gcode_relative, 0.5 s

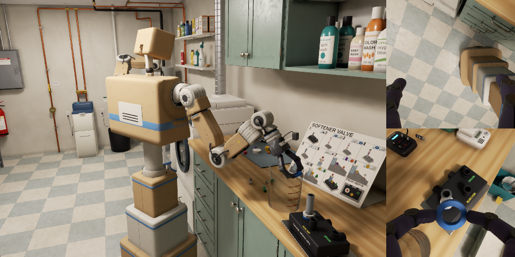R 35 -769 205, 1 -62 -79, -100 -2 0, 37, tips 0 -26 130, 0 28 131. L 365 368 276, 0 0 -100, 0 -100 0, 126, tips 0 75 146, 0 -74 147. Base. Camera -904 -1154 642, 70 66 -26, 68 -73 -2

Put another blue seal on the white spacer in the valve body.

T1 G91 G1 X6.8 Y-36.2 Z-34.0 A19.4 B0.5 C0.9 S22.3
T2 G91 G1 X-0.1 Y-1.0 Z0.3
